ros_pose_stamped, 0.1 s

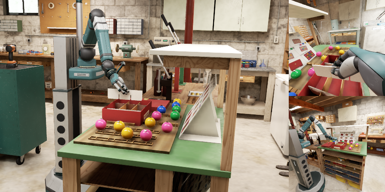R 463 -472 998, 74 -11 -66, -11 -99 4, 0, tips 15 38 124, 21 51 125, 4 52 124. Base. Camera 816 -2058 1308, -15 97 -20, 99 16 3
pose: {position: {x: 0.4628, y: -0.4720, z: 0.9976}, orientation: {x: 0.910, y: -0.043, z: 0.410, w: 0.042}}
gripper: {position: 0.0000}
thumb: {thumb_x: 0.0151, thumb_y: 0.0380, thumb_z: 0.1236}
index: {index_x: 0.0214, index_y: 0.0507, index_z: 0.1253}
middle: {middle_x: 0.0038, middle_y: 0.0517, middle_z: 0.1244}
base: {forward: 0.0000, left: 0.0000, turn_left: 0.000}

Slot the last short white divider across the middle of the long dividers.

pose: {position: {x: 0.4657, y: -0.4725, z: 0.9957}, orientation: {x: 0.911, y: -0.042, z: 0.408, w: 0.041}}
thumb: {thumb_x: 0.0154, thumb_y: 0.0510, thumb_z: 0.1187}
index: {index_x: 0.0204, index_y: 0.0425, index_z: 0.1221}
middle: {middle_x: 0.0045, middle_y: 0.0469, middle_z: 0.1225}
base: {forward: 0.0367, left: -0.0001, turn_left: -0.006}
